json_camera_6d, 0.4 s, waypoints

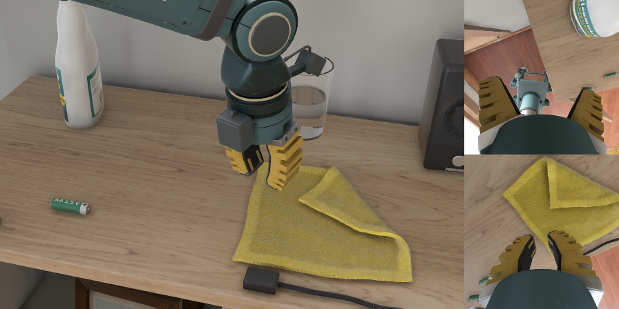R 38 15 734, 9 75 65, 79 34 -50, 22. L -399 -216 858, -1 84 55, 74 37 -56, 87. Camera 1292, 1 -84 -55
{"right": {"position": [0.038, 0.015, 0.734], "rotation": [0.602, -0.566, 0.564, 0.793, 0.341, -0.504], "gripper": 0.022}, "left": {"position": [-0.399, -0.216, 0.858], "rotation": [0.675, -0.402, 0.619, 0.738, 0.373, -0.562], "gripper": 0.087}}

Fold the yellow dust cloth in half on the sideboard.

{"right": {"position": [0.045, 0.062, 0.772], "rotation": [0.602, -0.570, 0.560, 0.793, 0.339, -0.507], "gripper": 0.020}, "left": {"position": [-0.399, -0.216, 0.858], "rotation": [0.675, -0.402, 0.619, 0.738, 0.373, -0.562], "gripper": 0.087}}
